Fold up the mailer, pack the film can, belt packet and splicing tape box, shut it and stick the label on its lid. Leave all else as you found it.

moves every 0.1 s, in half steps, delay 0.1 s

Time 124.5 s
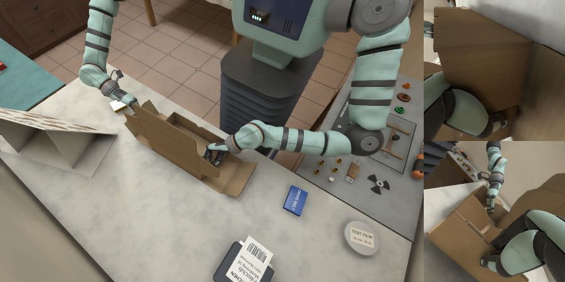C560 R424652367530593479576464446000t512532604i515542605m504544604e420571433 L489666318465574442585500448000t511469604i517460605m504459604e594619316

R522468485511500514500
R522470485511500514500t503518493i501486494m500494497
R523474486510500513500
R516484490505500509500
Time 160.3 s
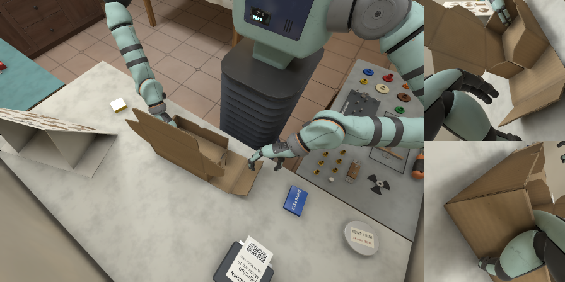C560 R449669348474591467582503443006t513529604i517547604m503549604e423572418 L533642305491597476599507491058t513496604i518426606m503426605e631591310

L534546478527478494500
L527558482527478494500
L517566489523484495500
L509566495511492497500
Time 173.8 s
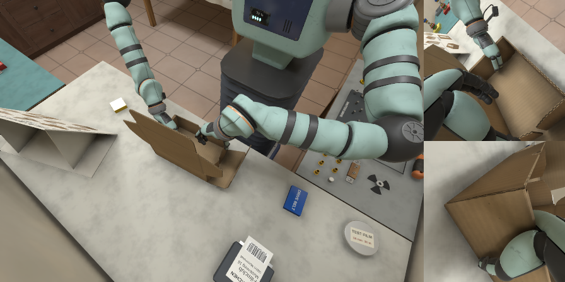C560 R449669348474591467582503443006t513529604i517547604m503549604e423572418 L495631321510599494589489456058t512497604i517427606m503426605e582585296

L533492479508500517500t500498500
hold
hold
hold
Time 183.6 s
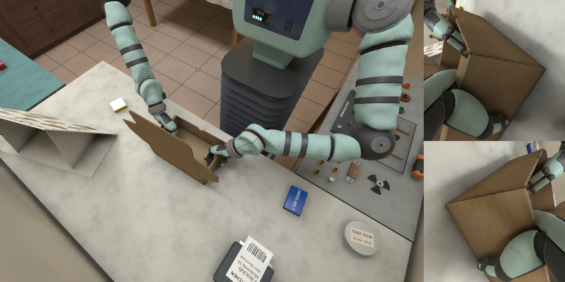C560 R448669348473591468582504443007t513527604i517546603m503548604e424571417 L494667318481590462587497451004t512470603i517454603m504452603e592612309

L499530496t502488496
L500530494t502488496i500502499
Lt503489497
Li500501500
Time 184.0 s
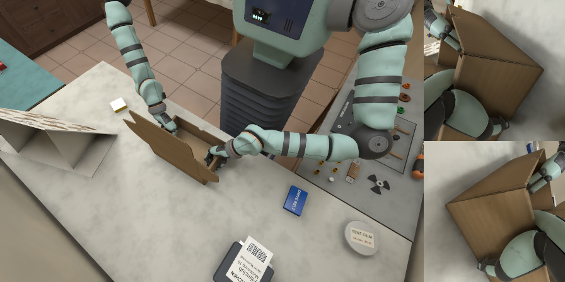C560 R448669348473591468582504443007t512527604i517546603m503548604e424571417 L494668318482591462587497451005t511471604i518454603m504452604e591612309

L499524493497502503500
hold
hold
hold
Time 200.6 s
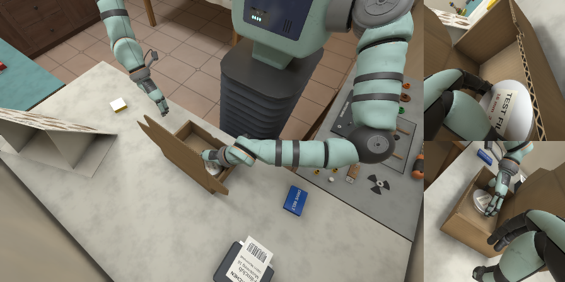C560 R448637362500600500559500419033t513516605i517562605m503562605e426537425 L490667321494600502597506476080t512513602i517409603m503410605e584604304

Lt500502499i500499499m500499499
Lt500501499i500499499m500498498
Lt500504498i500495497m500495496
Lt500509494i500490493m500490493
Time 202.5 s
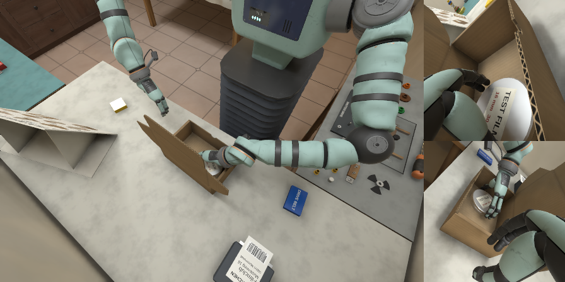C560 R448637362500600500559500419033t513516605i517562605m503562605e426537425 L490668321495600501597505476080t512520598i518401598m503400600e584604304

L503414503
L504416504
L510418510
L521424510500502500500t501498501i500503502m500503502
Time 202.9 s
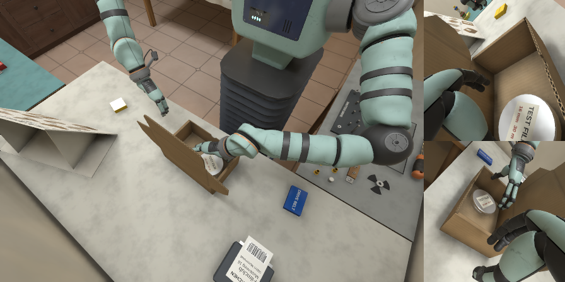C560 R448637362500600500559500419033t513516605i517562605m503562605e426537425 L490653321495600501597505476080t512520598i518401598m503400600e585595300

L548448495500504500500t501492504i500509505m500509505
L571476476501508499500t500489505i500512506m500513505
L584496464501510499500t500490505i500512505m500513504
L589506457500510497500i500504502m500505501
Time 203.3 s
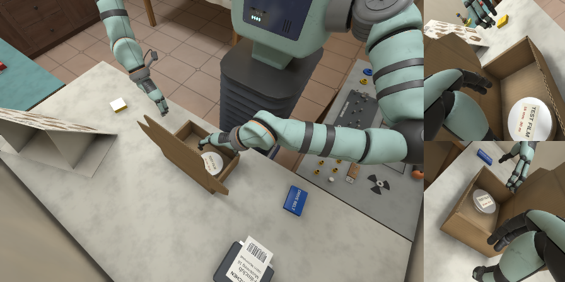C560 R448637362500600500559500419033t513516605i517562605m503562605e426537425 L500640319496600501596505473080t513515601i518408602m503408604e595586297

L590510455500510497500i500501501m500504501
L590512455500510497500t500497501i500502501
L587512455500510497500m500502500
L586510457499510499500
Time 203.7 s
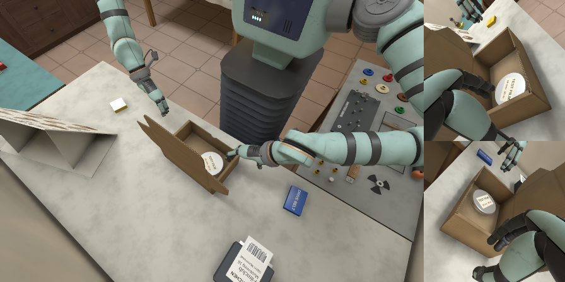C560 R448637361500600500559500419033t513516605i517562605m503562605e426537425 L517642311496600501594504466080t513509604i518412605m503414605e612581298

L587510455497510497500t500496501
L587510455499510496500t500499500
L587510455500510497500t500499500
L586510457500510497500
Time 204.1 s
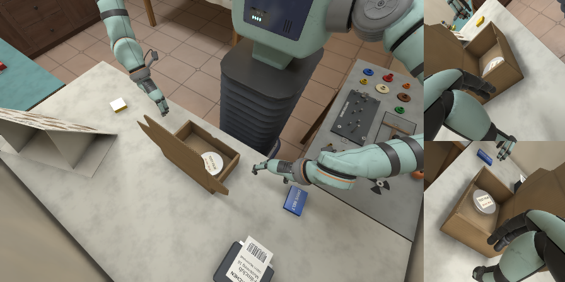C560 R448637361500600500559500419033t513516605i517562605m503562605e426537425 L536645300498600500591502460077t513506605i518415606m503416605e626576303

L584512458500510497500
L580518459499508499500
L554536473497506497500
L524548491
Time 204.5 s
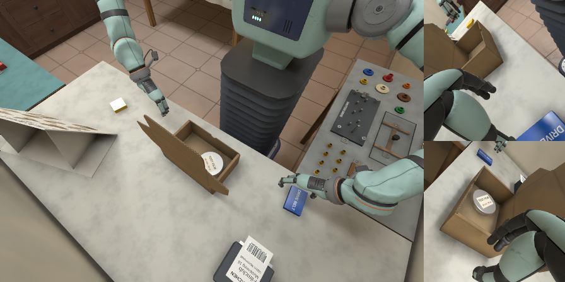C560 R448637361500600500559500419033t513516605i517562605m503562605e426537425 L555648291499600501588501453077t513506604i518415606m503416605e634574308

L507532499
hold
L500498503
hold
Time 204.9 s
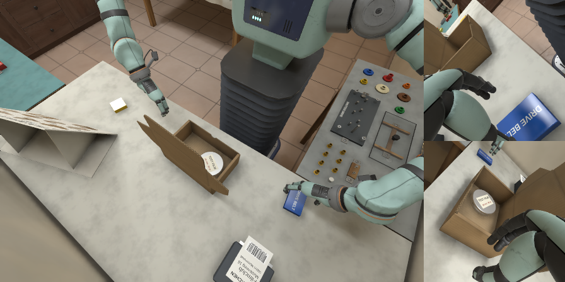C560 R448637361500600500559500419033t513516605i517562605m503562605e426537425 L560656288500600500587500451077t513506604i518415606m503416605e634578308

hold
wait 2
L497498503
hold
L500496503
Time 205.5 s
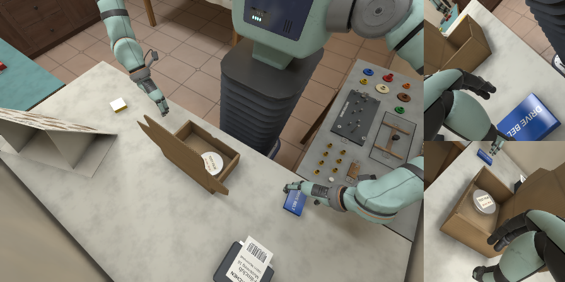C560 R448637361500600500559500419033t513516605i517562605m503562605e426537425 L560656288501600500587499451077t513506604i518415606m503416605e634578308

hold
hold
L503520500501500501500t500499500i500501500e492512497
L504542502t500494501i500502500m500502500
L501548501t500498500i500501500
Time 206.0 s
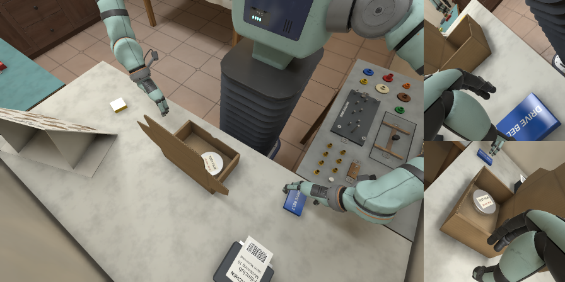C560 R448637361500600500559500419033t513516605i517562605m503562605e426537425 L560658288500600500587500451077t513505604i518416606m503416605e633579308

L501544501t500498500m500501500
L501532501t500494501i500503501m500502501
L500522503t500501500i500501500m500501500
L500510503
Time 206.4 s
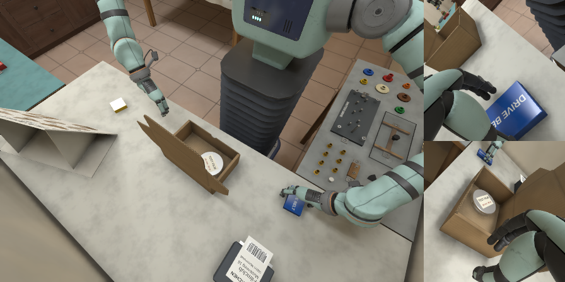C560 R448637361500600500559500419033t513516605i517562605m503562605e426537425 L561668288500600501587501451071t513502605i518417606m503418605e631586308

hold
hold
Lt500499500i500501500m500503500
Lt500496500i500503500m500505500
Li500503500m500505500
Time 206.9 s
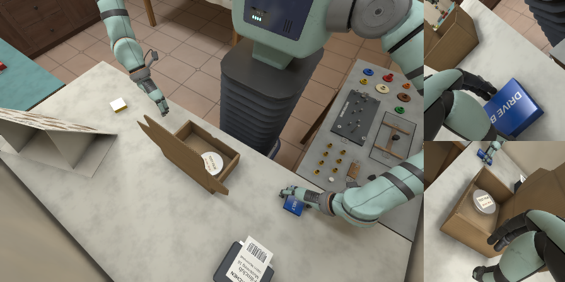C560 R448637361500600500559500419033t513516605i517562605m503562605e426537425 L561669288500600500587500451072t513503605i518418606m503419605e630587308

Li500503500m500505500
Lt500497500i500503500m500505500
Lt500497500i500503500m500505500
L501498501t500497500i500503500m500505500
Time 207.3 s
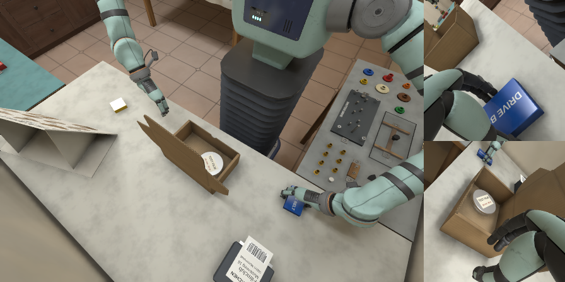C560 R448637361500600500559500419033t513516605i517562605m503562605e426537425 L561669288500600500587500451062t513499605i518422606m503425605e630587308

Lt500497500i500503500m500505500
Lt500497500i500503500m500505500
Lt500497500i500503500m500505500
Lt500502500i500503500m500499500
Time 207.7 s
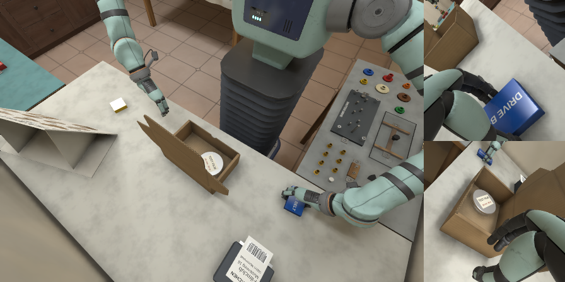C560 R448637361500600500559500419033t513516605i517562605m503562605e426537425 L561669288500600500587500451056t513496605i518425606m503430605e630587308

Li500503500m500499500
Li500503500
Li500504500
Lt500502500
Li500504500
Li500505500
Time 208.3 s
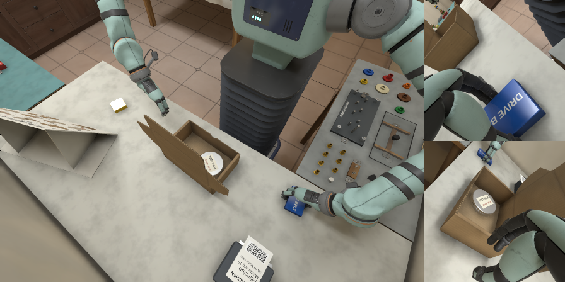C560 R448637361500600500559500419033t513516605i517562605m503562605e426537425 L561669288500600500587500451055t513498605i517431606m503430605e630587308

Lt500501500
Lt500501500i500501500
Lt500496500i500502499m500502499
Lt500491500i500504499m500503499
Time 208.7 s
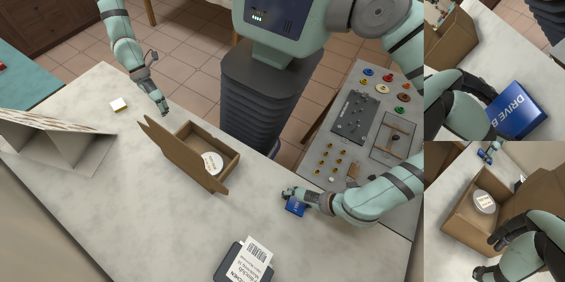C560 R448637361500600500559500419033t513516605i517562605m503562605e426537425 L561669288500600500587500451055t513500605i518434606m503430605e630587308

Lt500490500i500505499
Li500506499m500503500
Lt501492500i500508499m500503500
L500496503m500503500
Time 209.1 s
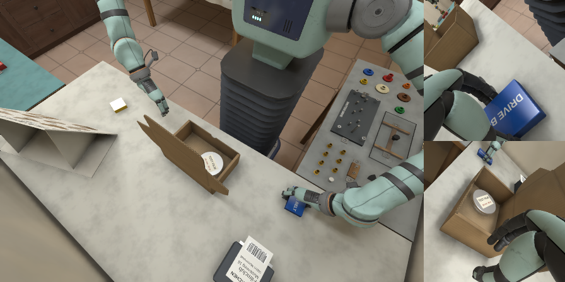C560 R448637361500600500559500419033t513516605i517562605m503562605e426537425 L561669288500600500587500451051t512497605i518434605m503432605e630587308

hold
Lt501491500
R494498506t500497500i500503500m500503500 L500492503
R463504522t500492500i500509500m500509500 L500466503
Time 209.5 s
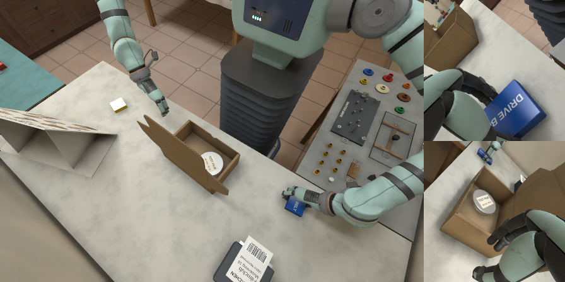C560 R448637361500600500559500419033t513516605i517562605m503562605e426537425 L561669288500600500587500451050t513498604i518435605m503434605e630587308

R430510540499502499500t500486500i500514500m500514500 L493442507500498500500
R414512549t500483500i500517500m500517500 L470440521500488500500
R411514552t500484500i500513500m500515500e488532551 L445448536500474500500
R413514550i500510500e489536546 L431458544500466500500
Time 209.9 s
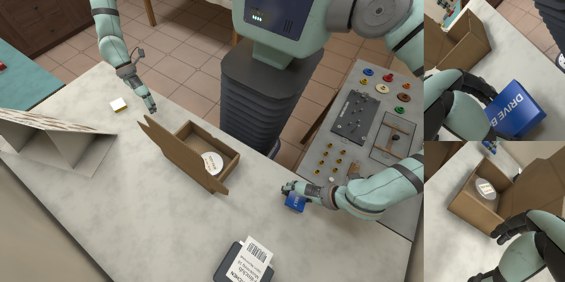C560 R433640369501600499558499418063t512502605i517578606m503577605e423541434 L556659290500600500590500457050t513497604i518435605m503434605e632581308

R414514549501502501500e492534541 L424466548500464500500
R413514548 L421468551500462500500
R414514546 L420470552501462501500
R414512546 L420468552501462501500
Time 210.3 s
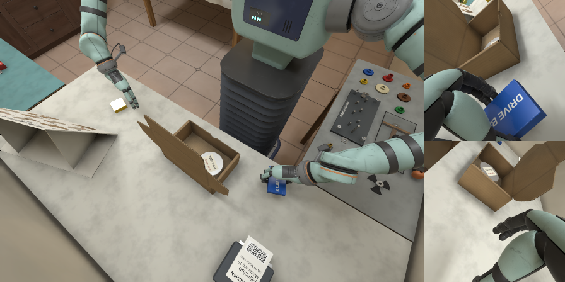C560 R416643379501600500557500418078t512494605i518585605m503584605e421548443 L541653300501600500598499480050t513497604i518435605m503434605e628577304

R416514548500502500500 L418468551500462500500
R416516548 L420468549499462501500
R423520544 L420468549500460503500
R450536529500502503500 L420468549500460503500
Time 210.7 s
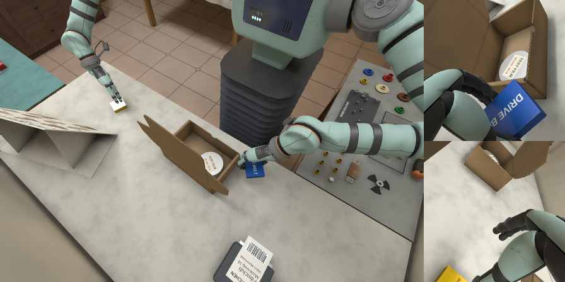C560 R394648390501600500557499418078t512494605i518585605m503584605e420556444 L521645312501600500599499512050t513497604i518435605m503434605e617584301

R479548512 L420470549501460501500
R493532504 L420476546500460500500
R501510501 L418482545500462500500
L416484545499462501500
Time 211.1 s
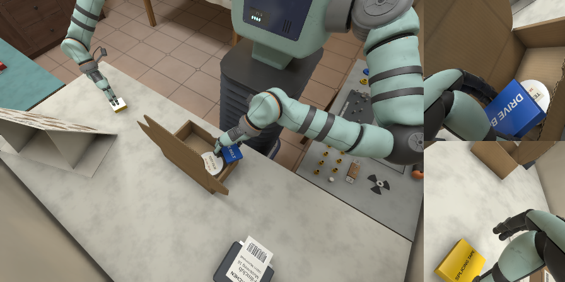C560 R389656393500600500556500417078t512494605i518585605m503584605e420565441 L502640322500600500591500541050t513497604i518435605m503434605e595596300

L416488542499462501500
L414492541500462500500
L416498539500462500500
R503496500 L427512534499466501500
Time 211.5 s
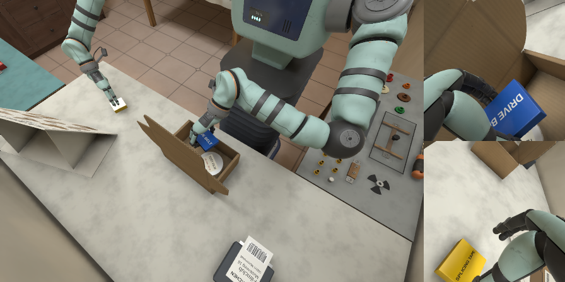C560 R389656393500600500556500417078t512494605i518585605m503584605e420565441 L482638332500600500576500565050t513497604i518435605m503434605e568602307

L443528527499472501500
L467546515500484500500
L490562504501494501500e493514518
L501570499
